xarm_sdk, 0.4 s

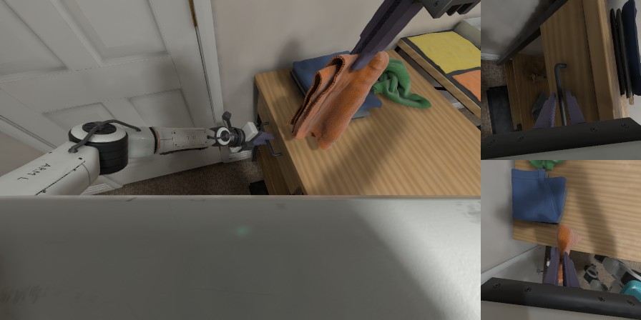R 457 -224 1108, 17 4 -98, -96 -24 -17, 8. L 549 -113 697, 37 -70 -61, 16 -60 79, 25. Base. Head 0 63. Camera 133 0 1322, 45 0 -89, 0 -100 0
right.set_servo_cartesian([457.4, -223.6, 1108.0, -170.0, -0.1, -76.0])
right.set_gripper_position(55)
left.set_servo_cartesian([549.4, -113.0, 696.9, 127.7, -6.2, 22.7])
left.set_gripper_position(164)
base.move(0.0, 0.0, 0.0)
head.move(0.0, 63.0)

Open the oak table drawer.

right.set_servo_cartesian([457.6, -223.9, 1108.3, -170.0, -0.1, -76.2])
right.set_gripper_position(34)
left.set_servo_cartesian([549.2, -113.0, 696.9, 127.7, -6.1, 22.8])
left.set_gripper_position(39)
head.move(0.0, 62.9)
